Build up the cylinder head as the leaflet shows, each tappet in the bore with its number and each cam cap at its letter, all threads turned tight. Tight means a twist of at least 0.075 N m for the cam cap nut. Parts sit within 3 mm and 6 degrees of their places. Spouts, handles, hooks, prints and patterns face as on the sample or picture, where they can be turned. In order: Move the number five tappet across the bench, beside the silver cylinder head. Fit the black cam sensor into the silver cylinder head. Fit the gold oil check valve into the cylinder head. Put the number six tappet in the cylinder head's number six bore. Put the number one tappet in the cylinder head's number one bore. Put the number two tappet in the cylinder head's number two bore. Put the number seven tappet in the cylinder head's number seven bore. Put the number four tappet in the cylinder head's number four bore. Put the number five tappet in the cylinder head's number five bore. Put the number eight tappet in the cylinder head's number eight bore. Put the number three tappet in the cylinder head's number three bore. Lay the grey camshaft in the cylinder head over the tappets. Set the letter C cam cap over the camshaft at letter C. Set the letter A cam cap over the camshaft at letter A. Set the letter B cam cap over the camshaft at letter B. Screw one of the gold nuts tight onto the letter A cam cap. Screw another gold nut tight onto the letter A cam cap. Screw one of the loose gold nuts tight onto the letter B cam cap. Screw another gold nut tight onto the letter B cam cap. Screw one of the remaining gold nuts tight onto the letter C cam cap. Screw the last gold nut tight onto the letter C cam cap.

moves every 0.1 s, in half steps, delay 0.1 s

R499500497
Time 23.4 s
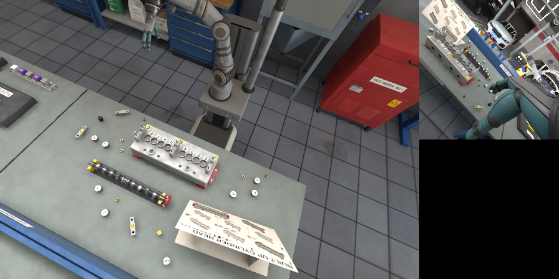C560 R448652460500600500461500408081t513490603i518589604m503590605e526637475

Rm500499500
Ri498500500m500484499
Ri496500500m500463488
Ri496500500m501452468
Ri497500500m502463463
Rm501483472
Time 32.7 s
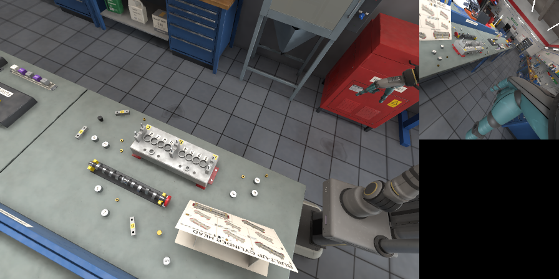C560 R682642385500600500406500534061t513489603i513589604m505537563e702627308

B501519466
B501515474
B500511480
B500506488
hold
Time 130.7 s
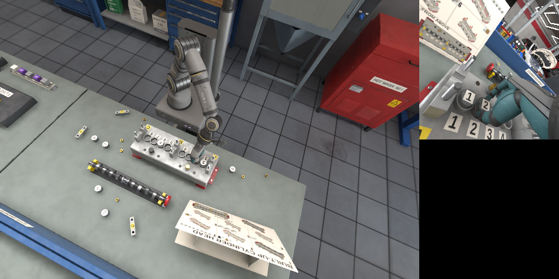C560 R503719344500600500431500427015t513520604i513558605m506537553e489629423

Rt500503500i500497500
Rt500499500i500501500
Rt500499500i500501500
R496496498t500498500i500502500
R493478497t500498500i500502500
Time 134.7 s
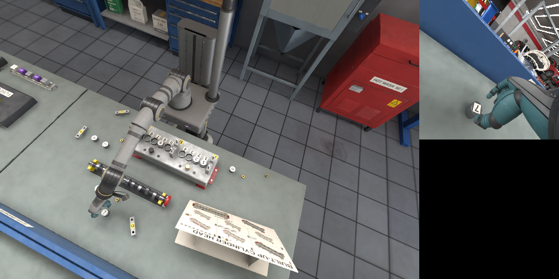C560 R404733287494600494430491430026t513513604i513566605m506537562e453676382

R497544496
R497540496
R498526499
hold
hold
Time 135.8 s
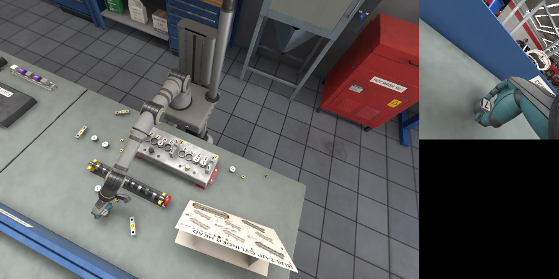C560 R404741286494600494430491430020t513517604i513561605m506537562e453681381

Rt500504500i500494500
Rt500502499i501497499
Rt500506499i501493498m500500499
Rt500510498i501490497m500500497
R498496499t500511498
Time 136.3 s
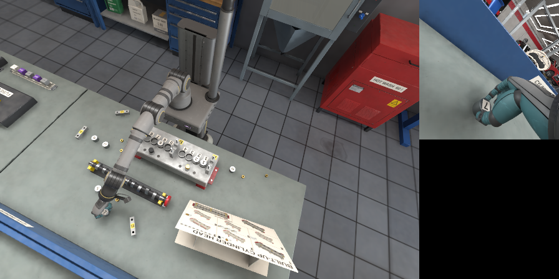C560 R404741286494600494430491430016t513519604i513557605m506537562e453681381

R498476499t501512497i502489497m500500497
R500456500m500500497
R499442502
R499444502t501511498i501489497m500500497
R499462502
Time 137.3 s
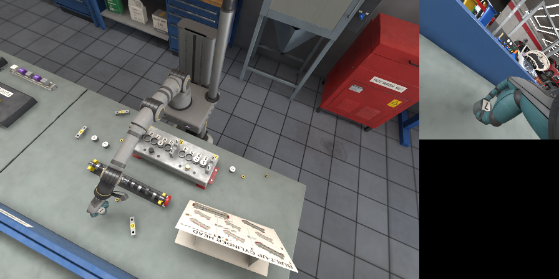C560 R404730286494600494430491430015t513520604i513557605m506537554e453676382

B498492500
B494478500
B490462500
B487450500
B485445500
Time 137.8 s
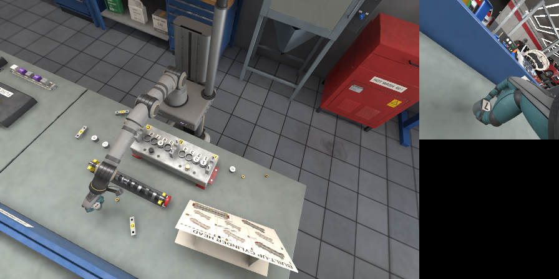C560 R396730293494600494430491430015t513520604i513557605m506538552e447676387

B485447500
B487454500
B491467500
B495482500
hold
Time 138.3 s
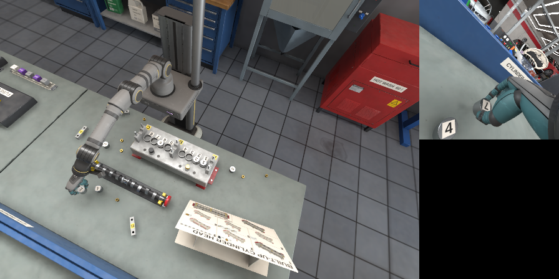C560 R377730309494600494430491430015t513520604i513557605m506538552e427676403

hold
hold
hold
hold
Rt502511498
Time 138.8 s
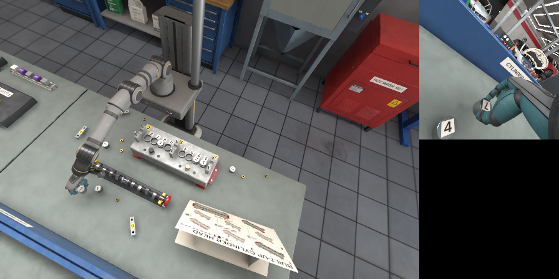C560 R377730309494600494430491430015t513520604i513557605m506538552e426676404

hold
hold
R513490500500492500500
R527482500500482500500
R544470497500468500500
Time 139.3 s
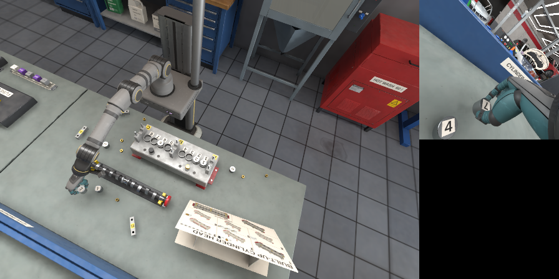C560 R379729309494600494433491427016t514519605i513557605m506538552e427674405

R555466497500460500500
R563468495500456500500
R566472496500454500500
R566476496500452500500
R565478498500452500500
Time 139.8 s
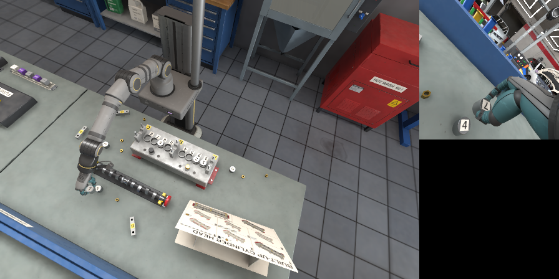C560 R392723308496600492459491409016t514519605i513557605m506538552e426663409

R564480500499452497500
R564480500501452498500
R562480501501452498500
R561482503500452500500
R557484505498454499500
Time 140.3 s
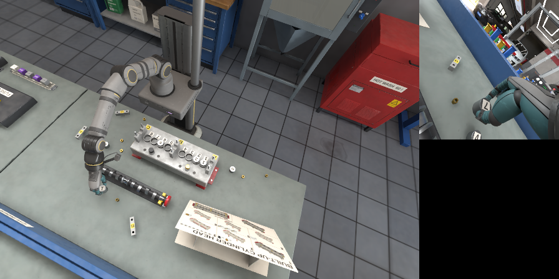C560 R405720307499600492490492401016t514519605i513557605m506538552e423660412

R556484507498454499500
R556482509500452500500
R555482511501452498500
R551484514501452498500
R550484515501452498500
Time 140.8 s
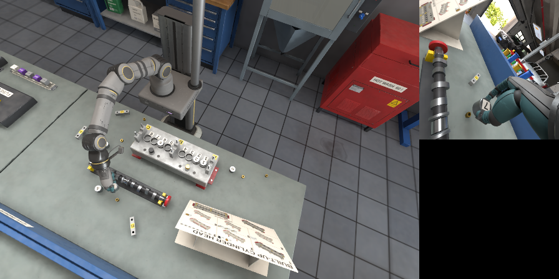C560 R419716309502600492529491405016t514519605i513557605m506538552e418662414

R547484518500452500500
R546484520500452500500
R544484524500454500500
R543486525501454498500
R540486528501454498500
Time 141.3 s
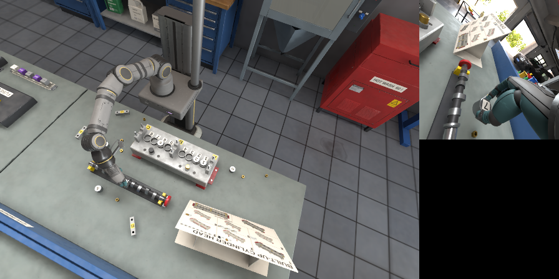C560 R429713314505600493560491421016t514519605i513557605m506538552e417664414

R539484530500452500500t500512497i501490498
R537484533500452500500
R534484536500452500500
R532484540501452498500
R529484541500452500500
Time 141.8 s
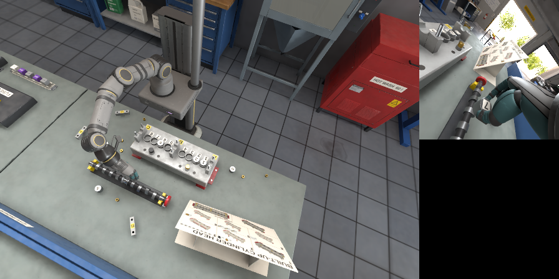C560 R436710320507600495583491444015t513520604i512558606m506538552e418666412

R527486544500452500500
R525486545500454500500
R523484549503454499500
R521484552503454499500
R520484554500452500500
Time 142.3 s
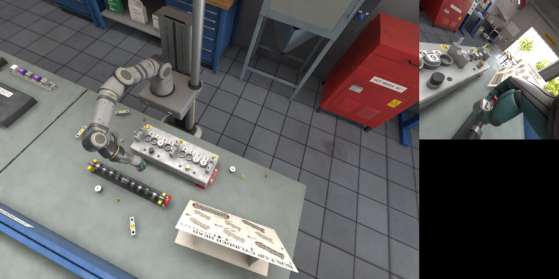C560 R443707331509600498598491480015t513520604i512558606m506538552e419666412

R518484555500452500500
R517482557500452500500
R516482559502452501500
R514484562500452500500e489490513
R512488563500452500500
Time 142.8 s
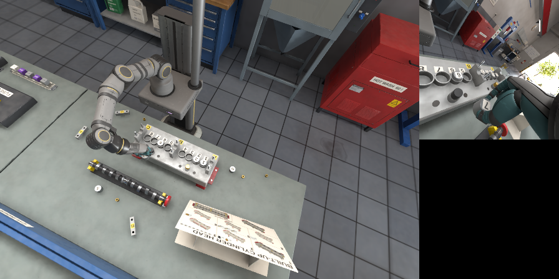C560 R447703343508600501598492516015t513520604i512558606m506538552e418663413

R511492565500454500500
R511496565502454501500
R511502565502452501500
R510514567503452499500
R508530566501454498500
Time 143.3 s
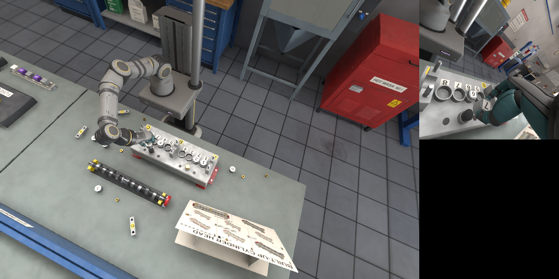C560 R449703357507600504587492549015t513520604i512558606m506538552e415660417

R507544563500456500500
R505550554500464500500t500510497i502488497
R503546539500472500500
R502530523500484500500
hold
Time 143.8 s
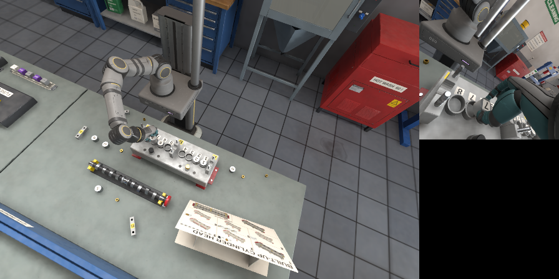C560 R451713368506600506571491570015t513520604i513557605m506538552e412660420

hold
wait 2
R497502501
R496508503
R496512503500502500500
R497512501
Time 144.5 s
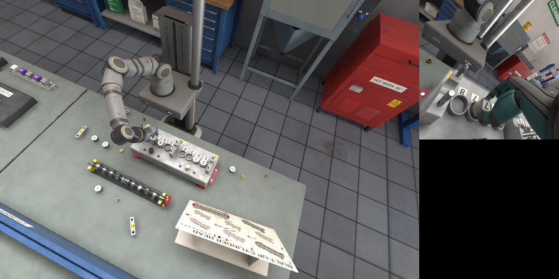C560 R450714369506600506571492570015t513520604i513557605m506538552e412660420

R497510501
R499510502
R499510502
R500510500
R500510500
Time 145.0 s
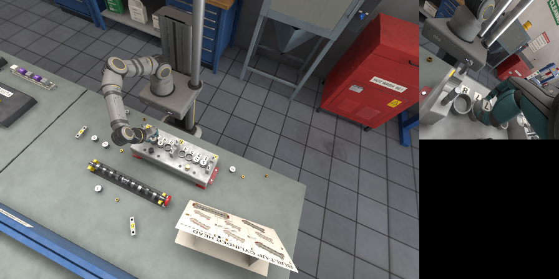C560 R450717369506600506572492569015t513520604i513557605m506538552e411661420

R500510500
R500508500
hold
hold
hold
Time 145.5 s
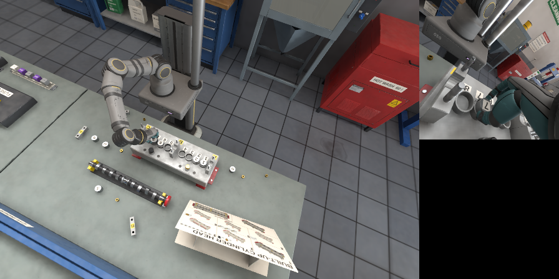C560 R450719368506600506571492569015t513520604i513557605m506538552e411661420

Rt501509498i501491498
R497500501t500504499i500496499
Rt500499500i500501500
Rt500499500
Rt500498500i500502500
Rt500498500i500502500
Rt500496500i500505500
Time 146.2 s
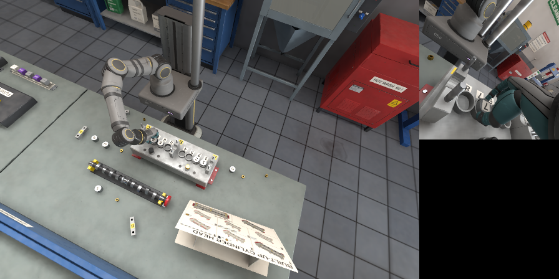C560 R450719369506600506571492569019t513517604i513560606m506538552e411661420

Rt500495500i500506500m500499504
Rt500497501m500499505
hold
R498490499m500500505
R495472497500506500500m500500505
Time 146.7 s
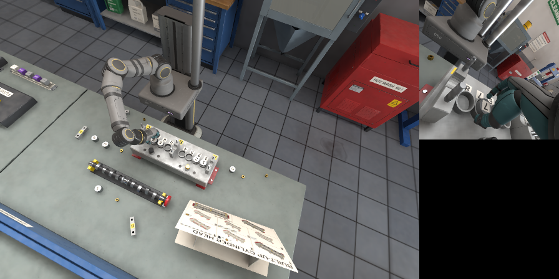C560 R450719368506600506571492569026t513513605i513566606m506537558e411661420

R489456490500514500500
R477450482500526500500
R468454474500536500500
R464464469500544500500
R463476467499546502500
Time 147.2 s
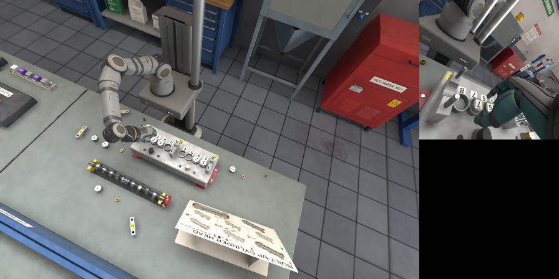C560 R446709364507600504584492554026t513513605i513566606m506537562e411658422

R463484467499546502500
R461490466499546502500
R461496466500548500500
R461500466499548502500
R463502467499546502500
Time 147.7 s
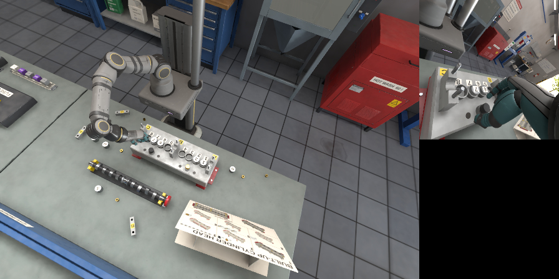C560 R438707357507600502597493522026t513513605i513566606m506537562e409658425

R460504467499546502500
R463508467499546502500
R461508466499546502500
R461510466499546502500
R461510466499546502500
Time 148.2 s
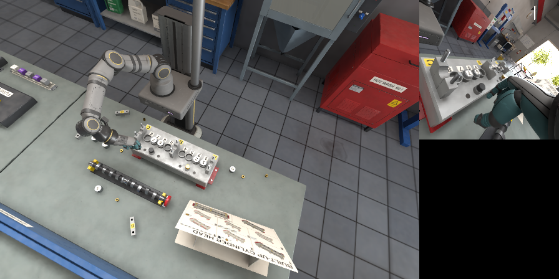C560 R429709349505600500599495487026t513513605i513566606m506537562e407657427

R463510467500548500500
R463510467500548500500
R463508467499546502500
R463510467501546503500
R463510467501546503500
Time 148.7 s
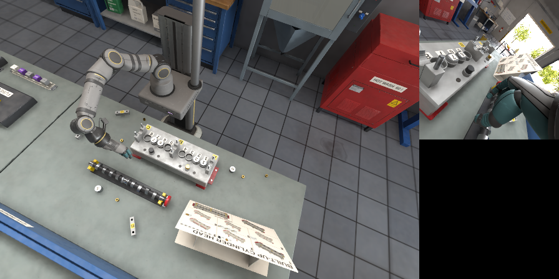C560 R421711342504600498589496454026t513513605i513566606m506537562e407657429

R463510467499546502500e498498504
R463508467499546502500e498498504
R463510467499546502500
R461510466502548501500
R464510465500548500500
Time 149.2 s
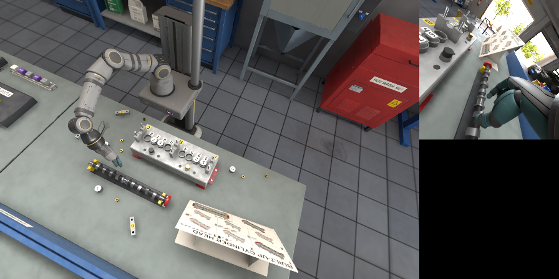C560 R413714334502600498567497426026t513513605i513566606m506537562e407656429

R461510466500548500500
R463510467499546502500
R463510467501546503500
R464510465502546501500
R464510465502546501500
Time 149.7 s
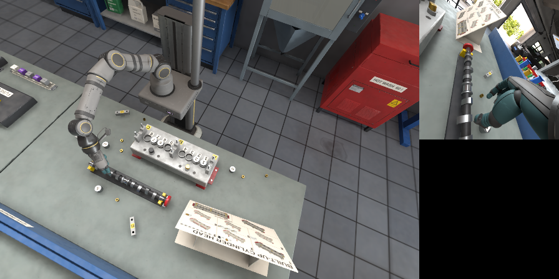C560 R406716328501600498541498409026t513513605i513566606m506537562e409656427

R463510467502546501500
R463512467502546501500
R463516467500546500500
R462524464499546502500
R463534467501546503500
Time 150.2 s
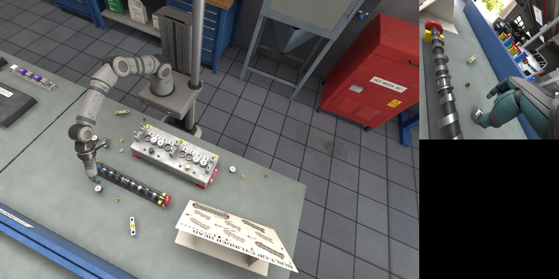C560 R397720319501600499503499400026t513513605i513566606m506537562e415658419

R463548467502546501500
R468558469502540501500
R476560477500532500500
R485550486499520502500
R492528494
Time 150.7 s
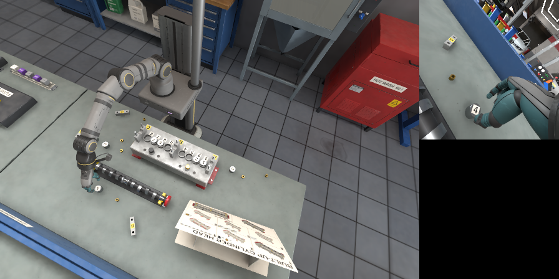C560 R391730313500600500477500403026t513513605i513566606m506537562e419665412

R496512498
hold
R499500502500500500500
hold
R500504500
R500520500
R499534502
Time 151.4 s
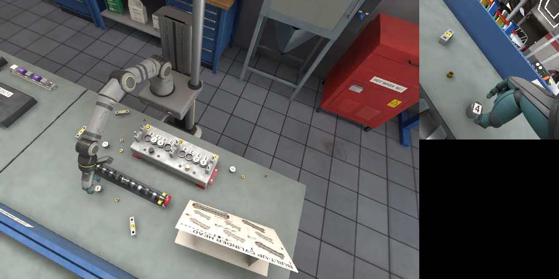C560 R390733313500600500474500403026t513513605i513566606m506537562e420667411

R499542502
R497536501
R498522499
hold
hold
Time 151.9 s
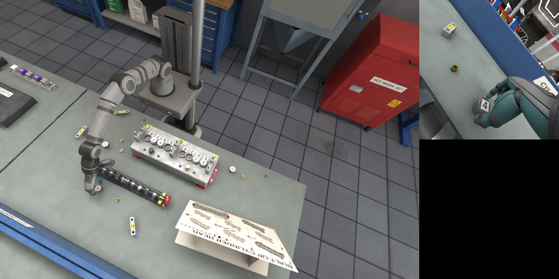C560 R390740313500600500474500403026t513513605i513566606m506537562e419670410

hold
Rt500505500i500495500
R499498502500502500500t500506500i500494500
Rt500506500i500494500
R499498502500500500500t500506500i500494500
Rt500506500i500494500
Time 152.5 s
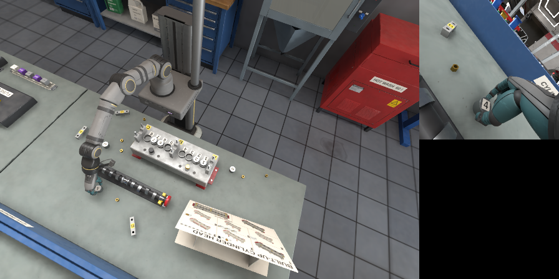C560 R390740313500600500474500404017t513519605i513560606m506537562e419670410

R500500500t500502499i500497499
R500500500t500506498i501494498
Rt501510497i502490497m500500497
Rt501512497i502488497
R499494502
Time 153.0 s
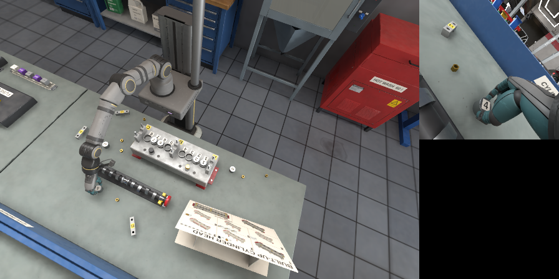C560 R390741313500600500474500403015t513520605i513558605m506537560e419670410

R501474503m500500497
R505450503
R520422510500504500500m500500497
R541402517500506500500
R563396526500510500500m500500498
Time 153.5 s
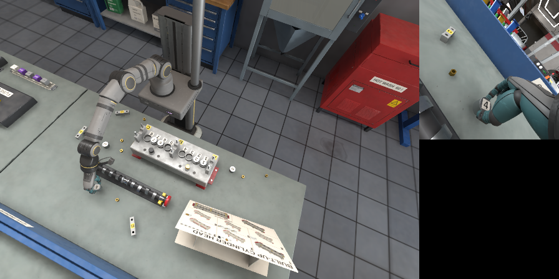C560 R391734313500600500474500403014t513521604i513558605m506537557e420666411

R579400534501512498500
R592416540501514498500m500500498
R604430543501516498500
R611444547500516500500
R615450547500518500500
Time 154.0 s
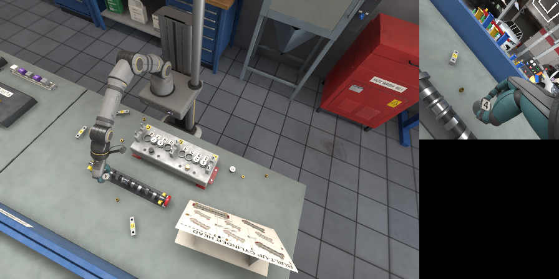C560 R411713321500600500464500407014t513521604i513558605m506537554e436642421

R614454548502518501500
R614454548502518501500
R614454548502518501500m500501499
R615454547501518498500
R615454547501518498500
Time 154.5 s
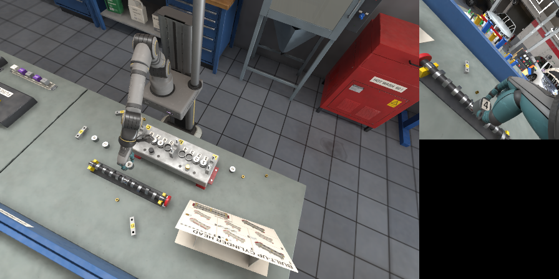C560 R436703332499600500452499412015t513521604i513558605m506538553e450633432

R613454546501518498500
R613456548500518500500
R614458548500518500500
R616466549500518500500
R617478547500518500500
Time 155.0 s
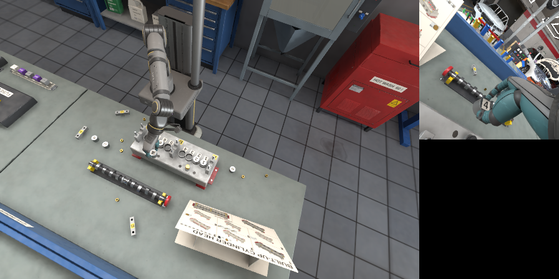C560 R459694341500600499441500419015t513521604i513558605m506538553e456630439

R609512546501518498500
R598548541503516499500
R576582532503512499500
R554598522502508501500
R531592513500504500500
